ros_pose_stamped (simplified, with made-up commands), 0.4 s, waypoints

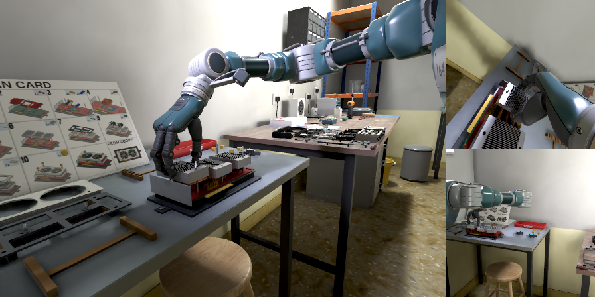R 499 28 77, 1 0 -100, 17 99 0, 51, tips 15 14 124, 24 80 125, 6 80 125, -10 43 56, -22 42 51. Base. Camera 202 399 213, 47 -86 -22, -88 -47 -3
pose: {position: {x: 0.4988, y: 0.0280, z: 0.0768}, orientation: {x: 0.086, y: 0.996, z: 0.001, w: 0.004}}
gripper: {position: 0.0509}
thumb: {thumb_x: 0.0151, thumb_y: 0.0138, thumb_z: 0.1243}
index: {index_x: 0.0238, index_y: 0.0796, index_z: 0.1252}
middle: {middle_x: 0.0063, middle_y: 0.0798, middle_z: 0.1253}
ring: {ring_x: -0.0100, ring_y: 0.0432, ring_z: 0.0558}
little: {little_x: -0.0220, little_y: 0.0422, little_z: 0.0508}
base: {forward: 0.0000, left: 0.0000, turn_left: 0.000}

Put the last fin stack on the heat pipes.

pose: {position: {x: 0.4989, y: 0.0276, z: 0.0669}, orientation: {x: 0.086, y: 0.996, z: 0.001, w: 0.004}}
gripper: {position: 0.0360}
thumb: {thumb_x: 0.0163, thumb_y: 0.0318, thumb_z: 0.1213}
index: {index_x: 0.0228, index_y: 0.0708, index_z: 0.1243}
middle: {middle_x: 0.0065, middle_y: 0.0697, middle_z: 0.1232}
ring: {ring_x: -0.0103, ring_y: 0.0426, ring_z: 0.0560}
little: {little_x: -0.0216, little_y: 0.0422, little_z: 0.0507}
